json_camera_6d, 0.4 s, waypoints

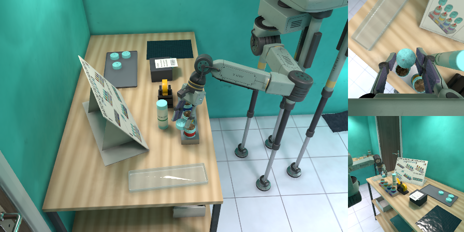R 33 18 1273, -32 86 40, -69 -50 52, 49. Base. Camera 1031, -2 -71 -70
{"arm": {"position": [0.033, 0.018, 1.273], "rotation": [-0.650, 0.110, -0.752, -0.690, -0.499, 0.524], "gripper": 0.049}, "base": [0.000, 0.000, 0.000]}

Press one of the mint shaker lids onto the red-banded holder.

{"arm": {"position": [0.067, 0.013, 1.292], "rotation": [-0.652, 0.118, -0.749, -0.690, -0.501, 0.522], "gripper": 0.039}, "base": [0.000, 0.000, 0.000]}
